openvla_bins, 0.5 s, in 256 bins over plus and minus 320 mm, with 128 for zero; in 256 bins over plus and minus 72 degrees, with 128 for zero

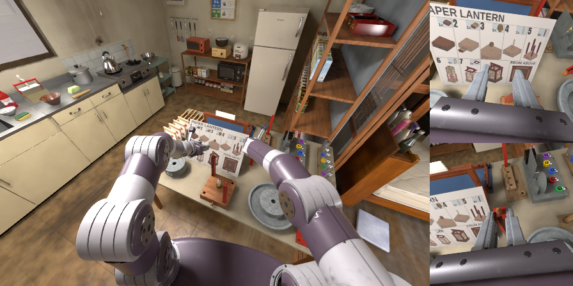R 206 5 775, 30 -5 95, 92 28 -27, 19. L -61 14 856, 44 -7 90, 84 38 -38, 42. Base. Camera 1671, 0 -70 -71

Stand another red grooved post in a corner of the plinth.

109 152 126 129 130 130 0 128 128 128 128 128 128 114 128 128 128
